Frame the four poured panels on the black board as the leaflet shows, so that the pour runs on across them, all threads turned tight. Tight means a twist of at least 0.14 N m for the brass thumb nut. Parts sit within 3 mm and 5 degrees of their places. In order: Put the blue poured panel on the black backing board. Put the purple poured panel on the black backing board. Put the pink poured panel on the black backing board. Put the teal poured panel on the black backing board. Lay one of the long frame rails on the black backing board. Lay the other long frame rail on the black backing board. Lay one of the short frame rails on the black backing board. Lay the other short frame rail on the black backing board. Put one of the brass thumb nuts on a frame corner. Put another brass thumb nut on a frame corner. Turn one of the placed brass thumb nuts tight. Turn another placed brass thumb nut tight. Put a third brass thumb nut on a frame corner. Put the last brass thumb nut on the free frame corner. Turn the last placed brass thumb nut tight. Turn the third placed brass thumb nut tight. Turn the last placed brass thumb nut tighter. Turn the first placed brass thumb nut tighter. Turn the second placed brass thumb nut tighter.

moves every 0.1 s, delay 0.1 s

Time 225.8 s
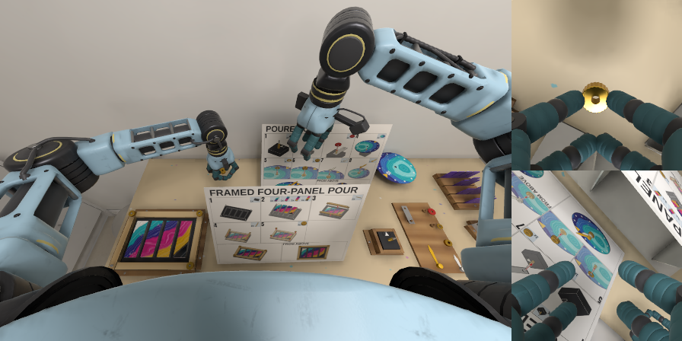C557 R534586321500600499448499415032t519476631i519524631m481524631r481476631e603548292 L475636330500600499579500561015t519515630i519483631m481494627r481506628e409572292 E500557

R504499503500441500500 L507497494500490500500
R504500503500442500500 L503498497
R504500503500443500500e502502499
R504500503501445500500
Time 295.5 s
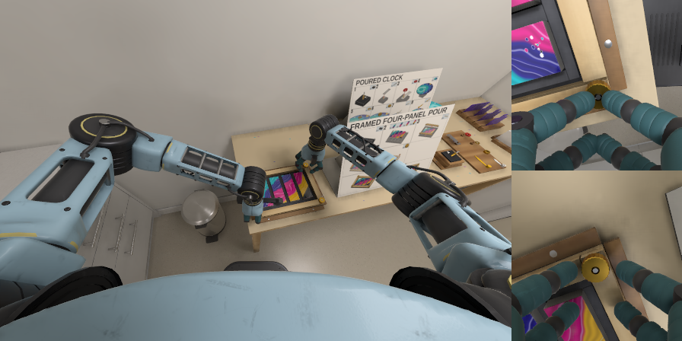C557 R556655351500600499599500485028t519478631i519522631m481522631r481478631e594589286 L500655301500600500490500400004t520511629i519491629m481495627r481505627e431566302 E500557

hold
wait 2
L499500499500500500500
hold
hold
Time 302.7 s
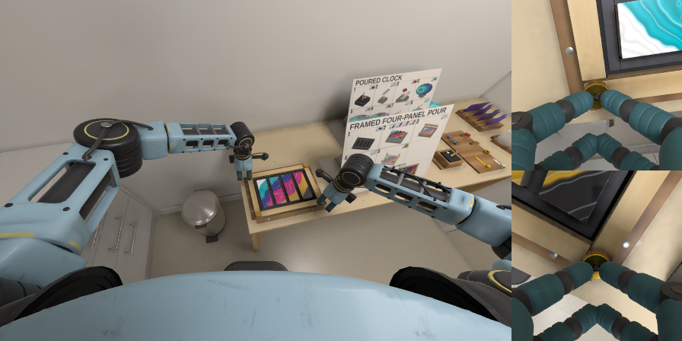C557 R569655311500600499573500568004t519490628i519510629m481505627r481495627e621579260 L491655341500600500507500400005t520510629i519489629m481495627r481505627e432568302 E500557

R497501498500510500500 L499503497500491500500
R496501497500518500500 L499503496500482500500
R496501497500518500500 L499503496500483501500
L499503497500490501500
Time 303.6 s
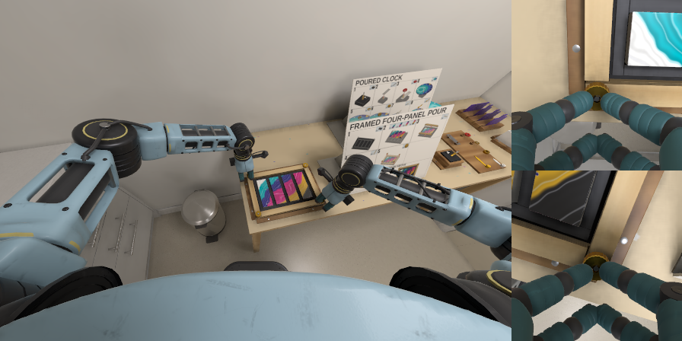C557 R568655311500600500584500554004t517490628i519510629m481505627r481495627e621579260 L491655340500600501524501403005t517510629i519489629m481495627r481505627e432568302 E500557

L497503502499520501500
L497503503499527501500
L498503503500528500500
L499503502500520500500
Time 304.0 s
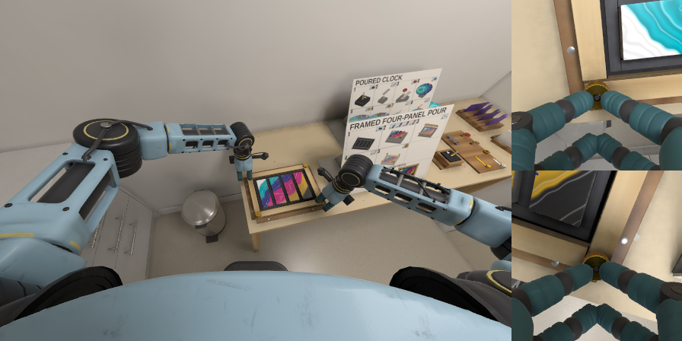C557 R568655311500600500584500554004t517490628i519510629m481505627r481495627e621579260 L490655341500600500499500400005t519510629i519490629m481495627r481505627e432568302 E500557

hold
hold
hold
hold
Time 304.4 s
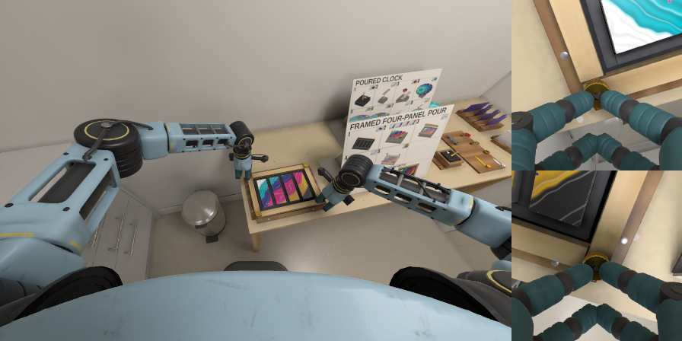C557 R568655311500600500584500554004t517490628i519510629m481505627r481495627e621579260 L491655342501600500490500401004t519510629i519490629m481495627r481505627e432568302 E500557

R499500500500500500500 L499500499500500500500
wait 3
R499499499500500500500 L499499499500500500500
hold
Rm500480487r500520487 Lm500520486r500480486
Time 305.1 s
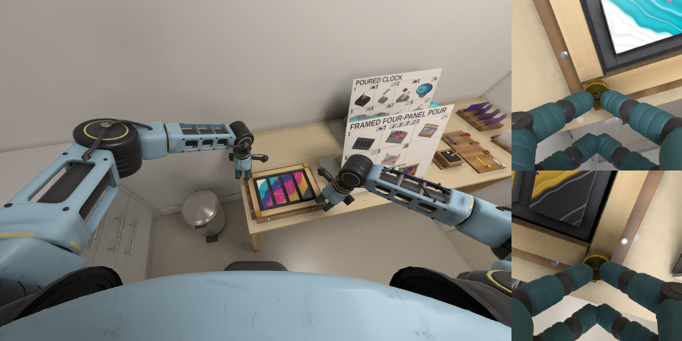C557 R568655311500600500583500555004t517490628i519510629m481505627r481495627e621579259 L490654342501600500490500400004t519510629i519490629m481495627r481505627e432568302 E500557

Ri500473483
Rm500481487r500519487 L499500499t499483491i500527483m500518487r500481487
R499500499t501509496i500483491m500491494r500509494 L499501499t499490495i500518491m500509494r500491494
R499501499499501499500t501496501i500500499m500509502r500491502 L500502499500501500500t499503500i500500499m500491502r500508502
Rt501488502i500512502m500520504r500480504 Lt499512502i500488502m500480504r500520504
Rt501486503i500515502m500520504r500480504 L500502498500500501500t499514502i500486502m500480504r500520504
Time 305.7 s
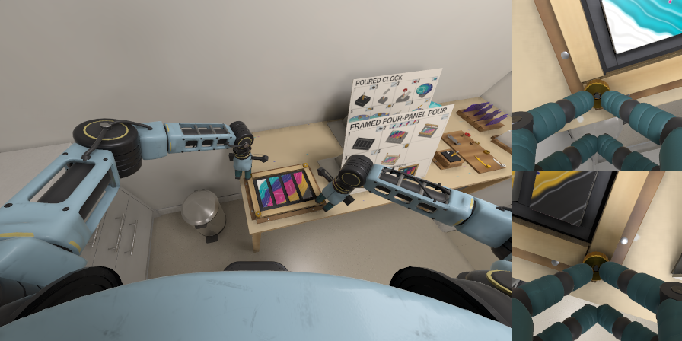C557 R568655311500600499583500555005t518489628i519510629m481509627r481491627e621580260 L490655342501600500490500400005t519511629i519490629m481492627r481509627e432569302 E500557

R500501499500500500500t501487503i500516503m500513503r500487503 L499502498t500513502i500484503m500486503r500514503
R500501499500499500500t500496501 L499501499500499500500t500504501i500488502m500494501r500505501
Rt500501500i500503501 L499500499500499500500i500497500m500499500
R499499499500498500500i500499500m500499500r500501500 L499499498500496500500t500498500i500501500
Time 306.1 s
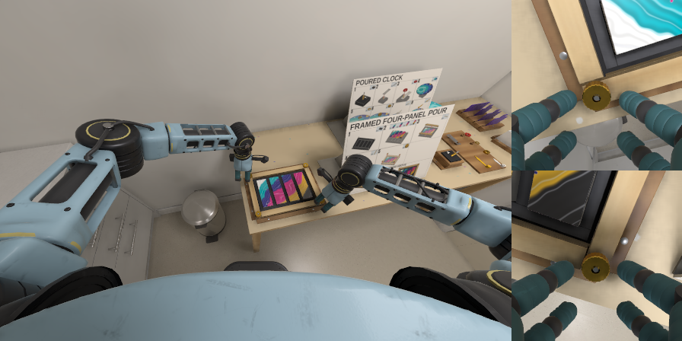C557 R568655310500600499583501556033t519476631i519525632m481525631r481475631e621580259 L490655341500600500491500400034t518524631i519474631m481475631r481525631e432569302 E500557

R499499499500497500500m500499500r500501500 L499499496500485500500m500501500r500499500
R500499500500495500500 L500499494500473500500i500502500
R500499500500494500500 L500499493500464500500
R500499500500494500500 L500499493500464500500r500499500
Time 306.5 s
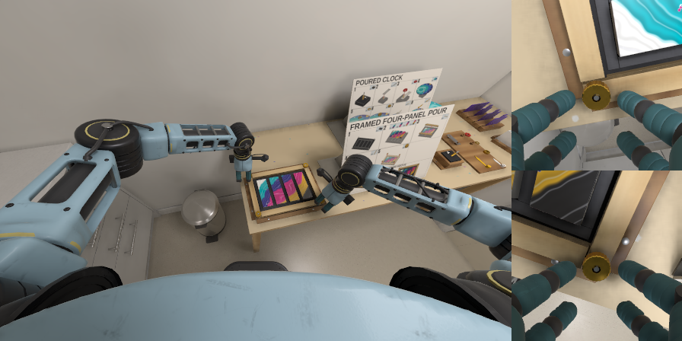C557 R568655311500600499581501559031t519477631i519524631m481524631r481476631e621579260 L491655340500600500511500401030t518523631i519477631m481476631r481524631e432569302 E500557

R500499499501495500500m500499500r500501500 L500500495500475500500m500501500r500499500
hold
L499500499
hold
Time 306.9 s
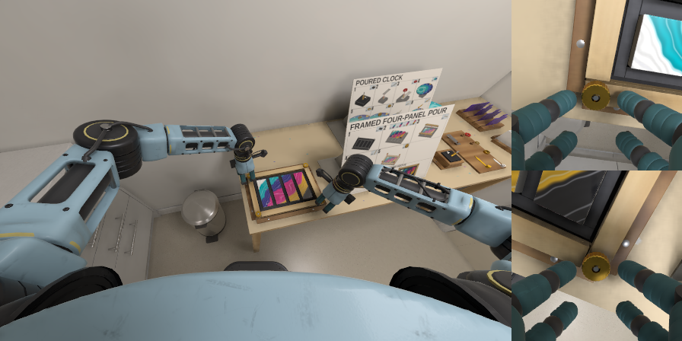C557 R569655311500600500578500563030t519477631i519524631m481523631r481476631e621579259 L491655339500600500538500408030t518523631i519477631m481476631r481524631e432569302 E500557

hold
Lt500493500i500507500m500506500r500493500
L499499499500501500500t500488500i500512500m500511500r500488500
Lt500489500i500511500m500511500r500488500
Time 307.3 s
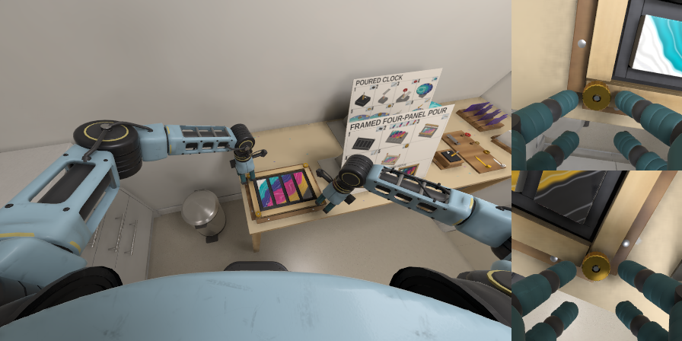C557 R569655311500600500578500563030t519477631i519524631m481523631r481477631e621579259 L491655339500600500538500407017t518516632i519483632m481483631r481516631e432569302 E500557

Lt500499500i500505500m500504500r500495500
L499500500501501500500t500501499i500500499m500504500r500496500
L499500500501502500500t500488495i500516493m500511495r500488495
Lt500479491i500528486m500524488r500476487
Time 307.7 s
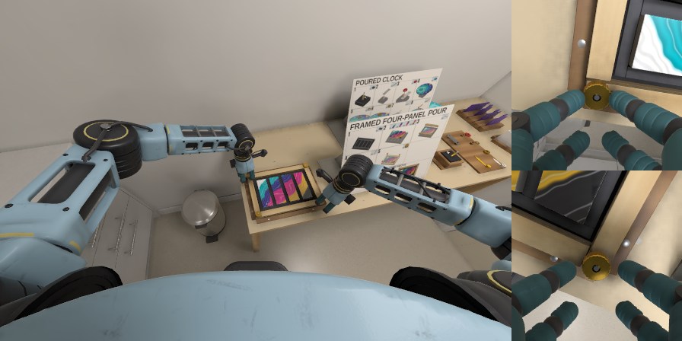C557 R569655311500600500578500563030t519477631i519524631m481523631r481477631e621579259 L491655339500600500536500407014t518515631i519485631m481492629r481506629e432569302 E500557

Lt500473486i500537478m500530480r500470479
L498501499499501500500t500482491i500527484m500521487r500479486
Li500528483m500522486r500478485
L498502499500502500500t500481490
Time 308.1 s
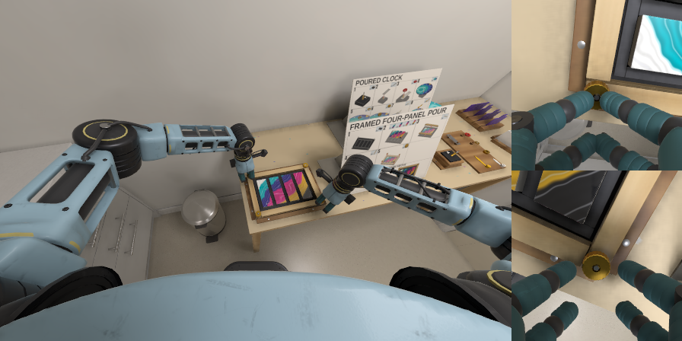C557 R569655311500600500578500563030t519477631i519524631m481523631r481477631e621579259 L491655340500600500535500406004t519510629i519490629m481494628r481504628e431569302 E500557

L498502499500503500500
L498502500500507500500r500478486
L498502501500512500500t500482490r500479486
L498502502500516500500t500482491i500527484m500521487
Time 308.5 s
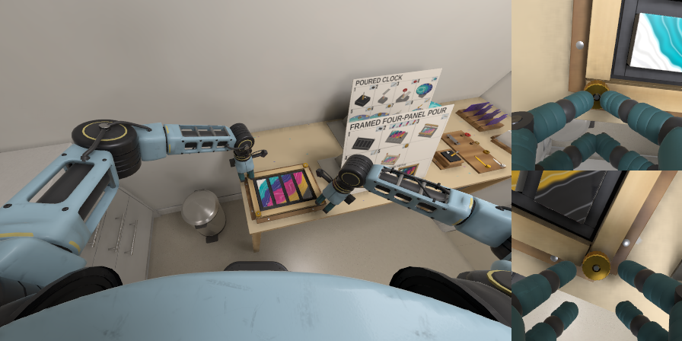C557 R569655311500600500578500563030t519477631i519524631m481523631r481477631e621579260 L491655340500600500529500404004t519510630i519490630m481494628r481504628e431569302 E500557

L498502502500517500500
L499502501500513501500
hold
Lm500520487r500480487
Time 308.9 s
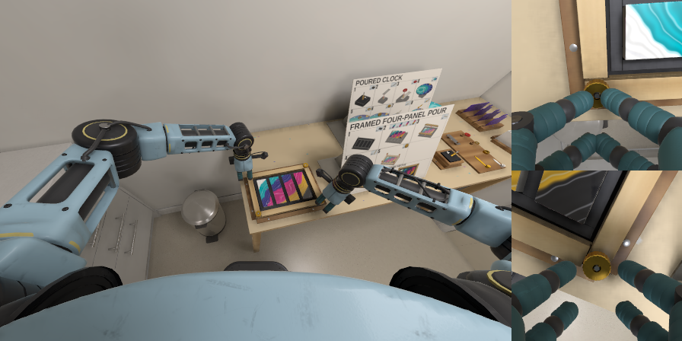C557 R569655311500600500578500563030t519477631i519524631m481523631r481477631e621579260 L491655341500600501514500401005t521510630i519490630m481494628r481504628e432569302 E500557

L499502499
Lt498482491i500526485m500520488
hold
Lr500480488
hold
Lr500481488
L499502499499499500500
L500502497499488500500
L500502495500477500500
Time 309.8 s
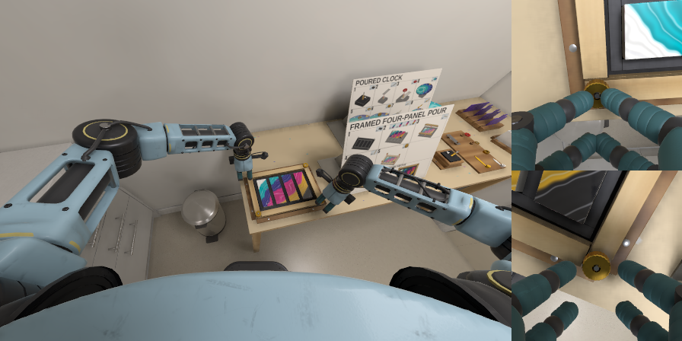C557 R569655311500600500578500563030t519477631i519524631m481523631r481477631e621579260 L491655341500600500518500402005t520511630i519490630m481494628r481505628e432569302 E500557

L500502495500478500500
hold
hold
Lt501483492i500525486m500519489
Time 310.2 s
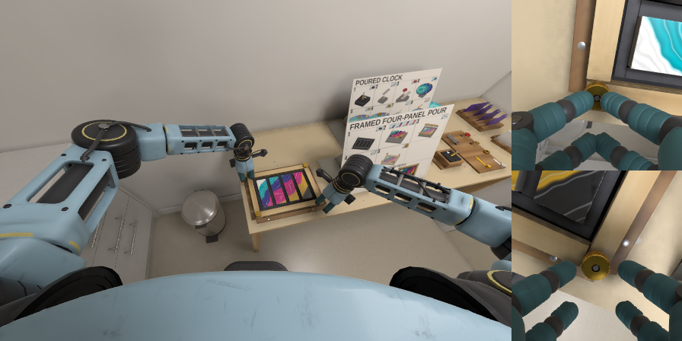C557 R569655311500600500578500563030t519477631i519524631m481523631r481477631e621579259 L491655340501600500536500407005t518510630i519490630m481494628r481505628e431569302 E500557

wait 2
L498502498500497501500
L498502498500496501500
Lt501484492i500524487m500518490r500482489
hold
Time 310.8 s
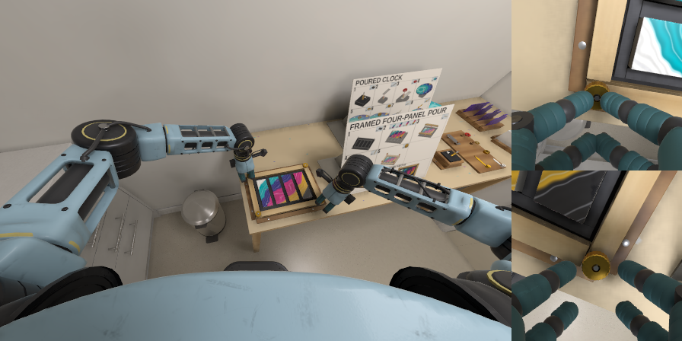C557 R569655311500600500578500563030t519477631i519524631m481523631r481477631e621579259 L491654340500600501539501408004t518510630i519490630m481494628r481505628e431569302 E500557

hold
L499500499500500500500
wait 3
L499499499500500500500
hold
hold
Lm500517490r500483489
Rt500499500 Lm500516490r500484489
